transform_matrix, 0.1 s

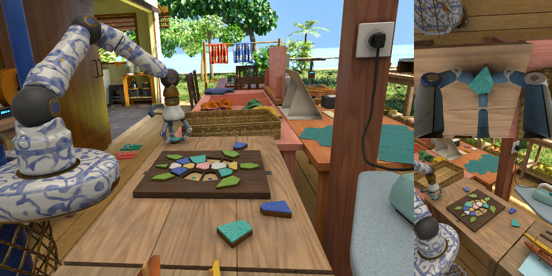R 333 402 7, 1 0 -100, 54 84 0, 38, tips 0 -27 132, 23 13 132, -23 14 132. Base. Camera 578 -705 348, -10 95 -28, 100 9 -4
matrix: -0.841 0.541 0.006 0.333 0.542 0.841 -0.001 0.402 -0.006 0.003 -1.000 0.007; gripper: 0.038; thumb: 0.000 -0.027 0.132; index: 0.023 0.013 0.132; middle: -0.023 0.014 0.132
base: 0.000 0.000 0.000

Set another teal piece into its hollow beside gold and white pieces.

matrix: -0.841 0.540 0.009 0.333 0.540 0.841 0.001 0.402 -0.007 0.005 -1.000 0.013; gripper: 0.023; thumb: 0.000 -0.024 0.131; index: 0.017 0.010 0.129; middle: -0.018 0.010 0.129
